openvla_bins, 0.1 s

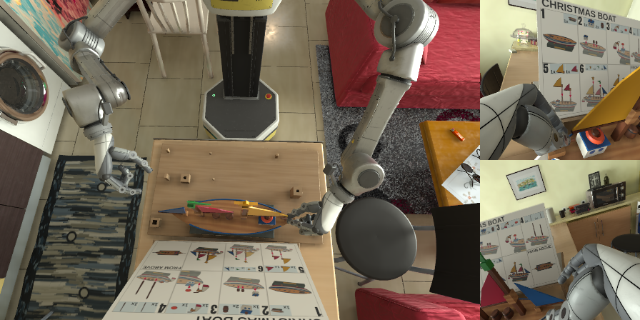R -262 52 662, 71 47 52, -36 88 -31, 28, tips 14 20 134, 17 82 135, 7 47 80, -11 43 72. L 150 170 715, -67 21 71, 6 -94 33, 0, tips 17 -43 135, 18 -57 136, 6 -47 80, -11 -44 71. Base. Camera 1767, 0 -33 -94

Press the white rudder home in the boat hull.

128 128 128 128 128 128 69 128 128 128 128 128 128 128 128 128 128 128 128 127 128 130 128 128 128 1 128 127 127 128 129 127 129 128 126 128 128 126 128 128 128
